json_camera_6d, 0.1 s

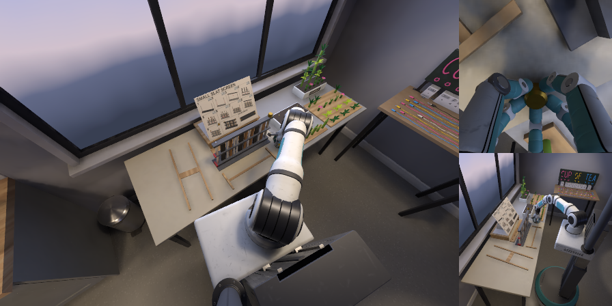R 362 -57 1233, 0 55 83, 81 -49 33, 25, tips 0 -20 147, 20 -6 146, 12 17 146, -12 17 147, -19 -6 147. Base. Camera 1015, 0 -55 -83
{"arm": {"position": [0.362, -0.057, 1.233], "rotation": [-0.592, -0.672, 0.445, 0.806, -0.491, 0.330], "gripper": 0.025, "thumb": [0.000, -0.020, 0.147], "index": [0.020, -0.006, 0.146], "middle": [0.012, 0.017, 0.146], "ring": [-0.012, 0.017, 0.147], "little": [-0.019, -0.006, 0.147]}, "base": [0.000, 0.000, 0.000]}

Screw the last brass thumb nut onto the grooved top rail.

{"arm": {"position": [0.362, -0.057, 1.233], "rotation": [-0.592, -0.672, 0.445, 0.806, -0.491, 0.330], "gripper": 0.010, "thumb": [0.000, -0.015, 0.144], "index": [0.017, -0.006, 0.144], "middle": [0.009, 0.014, 0.144], "ring": [-0.009, 0.012, 0.143], "little": [-0.013, -0.005, 0.144]}, "base": [0.000, 0.000, 0.000]}
